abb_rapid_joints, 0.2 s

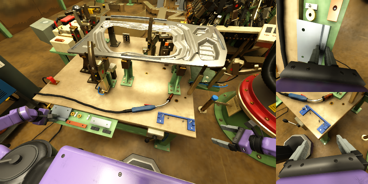R joints 81 111 76 126 103 49 -73, 376 -356 135, 37 53 -76, 82 -57 0, 94. L joints 76 111 61 90 106 37 -137, 277 651 2, 34 -3 -94, -94 -3 -34, 22. Torso joints 677. Base. Head 14 53. Camera 122 17 705, 58 15 -80, 24 -97 0
T_ROB_R: MoveAbsJ [80.7,111.0,75.5,126.0,102.5,48.9,-72.9], vmax, fine, tool0;
T_ROB_R: g_MoveTo 94.0;
T_ROB_L: MoveAbsJ [75.8,110.8,61.1,90.1,105.9,36.7,-137.1], vmax, fine, tool0;
T_ROB_L: g_MoveTo 21.8;
Set_torso [677.3];
Set_base [0.0,0.0,0.0];
Set_head [13.9,53.0];

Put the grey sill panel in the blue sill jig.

T_ROB_R: MoveAbsJ [80.7,111.0,75.5,126.1,102.4,48.9,-72.7], vmax, fine, tool0;
T_ROB_L: MoveAbsJ [77.2,111.1,59.8,88.2,108.1,37.9,-141.7], vmax, fine, tool0;
T_ROB_L: g_MoveTo 18.2;
